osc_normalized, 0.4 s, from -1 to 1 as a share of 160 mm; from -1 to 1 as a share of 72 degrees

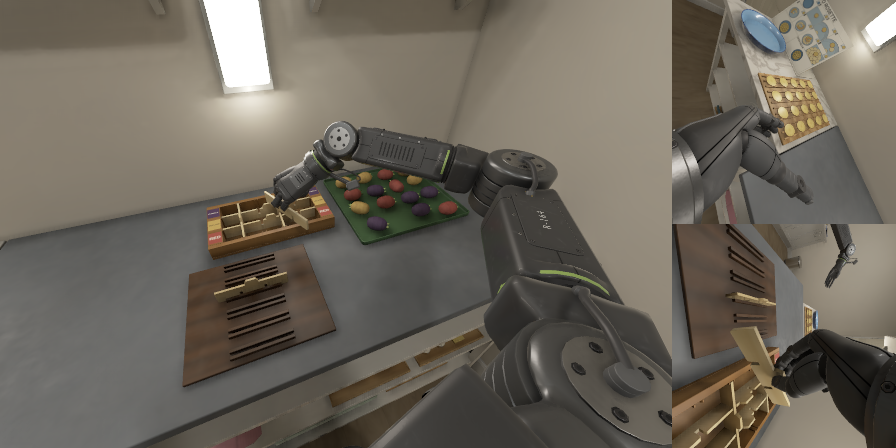R 585 -199 997, 59 16 -79, -27 96 -1, 1, tips 13 32 104, 20 45 105, 5 45 105, -9 35 47, -18 35 43. L 422 605 1056, 69 -67 -25, -50 -71 50, 81, tips 13 10 103, 18 -89 104, 3 -90 105, -11 -90 102, -24 -88 86. Base. Head -33 42. Camera 123 -44 1358, 63 -40 -67, -54 -84 0

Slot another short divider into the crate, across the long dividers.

[0.417, -0.300, -0.143, 0.007, -0.017, -0.265, 1.00, 0.000, 0.000, 0.000, 0.000, 0.000, 0.000, 0.000, 0.000, 0.000, 0.000, 0.000, 0.000, 0.000, 0.000, 0.000, 0.000, 0.000, 0.000, 0.000, 0.000, 0.000, -1.00, 0.000, 0.000, 0.000, 0.000, 0.000, 0.000, 0.000, 0.000, 0.000, 0.000, 0.000, 0.000, 0.000, 0.000, 0.000, 0.000, 0.000, 0.000, 0.000, 0.000]
